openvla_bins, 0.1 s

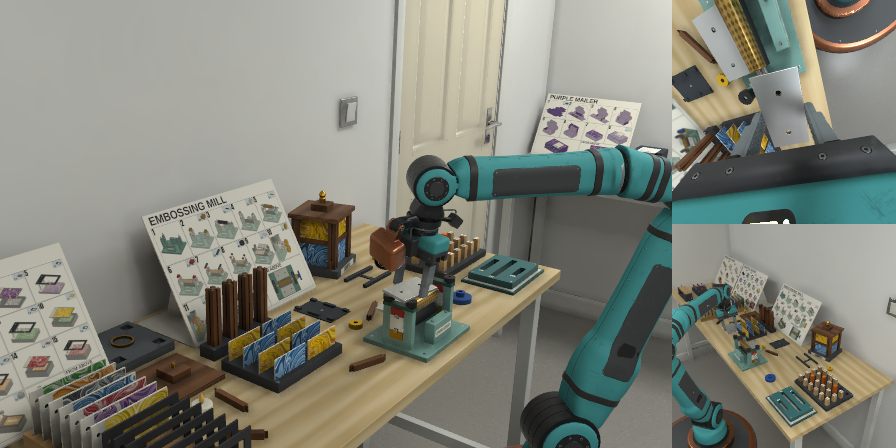R 151 123 1518, -14 92 38, 71 35 -61, 55. Base. Camera 756, 2 -95 -31

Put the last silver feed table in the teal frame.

142 127 141 130 122 128 105 128 128 128
